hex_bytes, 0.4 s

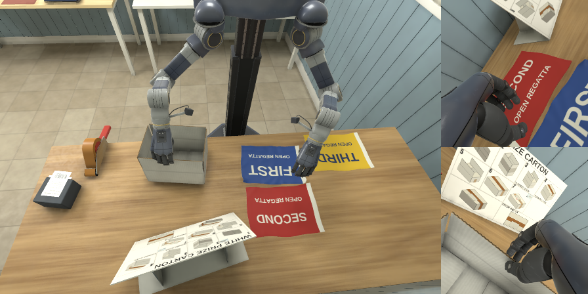R -173 734 415, 1 100 -5, 6 -5 -100, 5, tips 15 39 125, 22 59 126, 5 57 125, -13 55 122, -27 54 109. L 347 792 417, 1 100 0, 45 0 89, 31, tips 15 -24 124, 21 -70 125, 4 -69 125, -13 -71 122, -28 -72 109. Base. Camera 1745, 3 84 54, 100 -3 0

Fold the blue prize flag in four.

AB07256887998245D8AC18007558017FF8848007F589180080189F7F17FC8BC80285C7D58678017FBA27ADF800800800800800800800800800800800800800800800800800800
